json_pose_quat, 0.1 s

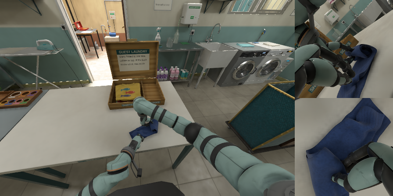R 491 -101 843, 18 -72 -67, -17 65 -74, 2, tips 17 33 103, 18 49 105, 7 47 104. L 375 -20 854, 43 -25 -87, -75 43 -50, 0, tips 10 -40 104, 21 -42 104, 1 -43 107. Base. Head -9 37. Camera 126 -13 1410, 73 -12 -68, -15 -99 1
{"right": {"position": [0.491, -0.101, 0.843], "rotation": [0.050, -0.116, 0.908, -0.400], "gripper": 0.002, "thumb": [0.017, 0.033, 0.103], "index": [0.018, 0.049, 0.105], "middle": [0.007, 0.047, 0.104]}, "left": {"position": [0.375, -0.020, 0.854], "rotation": [0.128, -0.483, 0.837, -0.224], "gripper": 0.000, "thumb": [0.010, -0.040, 0.104], "index": [0.021, -0.042, 0.104], "middle": [0.001, -0.043, 0.107]}, "base": [0.000, 0.000, 0.000], "head": [-0.151, 0.650]}

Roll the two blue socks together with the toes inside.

{"right": {"position": [0.490, -0.097, 0.842], "rotation": [0.055, -0.124, 0.900, -0.414], "gripper": 0.000, "thumb": [0.019, 0.070, 0.079], "index": [0.016, 0.022, 0.090], "middle": [0.004, 0.034, 0.098]}, "left": {"thumb": [0.009, -0.037, 0.106], "index": [0.020, -0.041, 0.103], "middle": [0.002, -0.044, 0.107]}, "head": [-0.153, 0.650]}
